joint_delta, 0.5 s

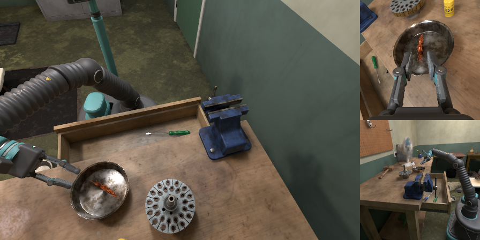R joints 111 23 57 -117 -101 -64, 54 -580 970, 86 -21 -47, -38 -87 -30, 26. Torso joints 141. Camera 310 -717 1480, 5 55 -83, 100 1 7

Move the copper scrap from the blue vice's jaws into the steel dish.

R517514456509471520500
